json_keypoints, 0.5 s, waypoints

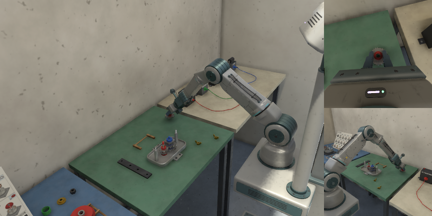R 766 -124 51, 65 -11 -75, -17 -99 -1, 26. Base. Camera -165 1068 970, 55 -66 -50, -79 -60 -7
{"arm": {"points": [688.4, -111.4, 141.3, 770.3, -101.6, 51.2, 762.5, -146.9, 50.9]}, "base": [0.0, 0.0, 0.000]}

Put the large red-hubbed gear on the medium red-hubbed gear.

{"arm": {"points": [587.0, 44.6, 204.5, 665.6, 57.4, 114.1, 666.3, 35.9, 114.2]}}
